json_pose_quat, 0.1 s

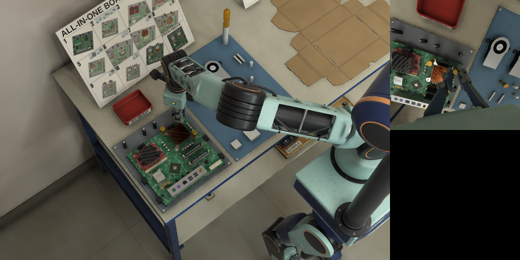R 510 239 72, 1 -1 -100, 57 -82 1, 15. Base. Camera -184 678 1521, 38 -27 -88, -61 -80 -2
{"arm": {"position": [0.510, 0.239, 0.072], "rotation": [0.004, 0.954, 0.301, 0.002], "gripper": 0.015}, "base": [0.000, 0.000, 0.000]}

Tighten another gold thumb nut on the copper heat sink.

{"arm": {"position": [0.513, 0.238, 0.074], "rotation": [0.009, 0.985, 0.170, 0.006], "gripper": 0.000}}
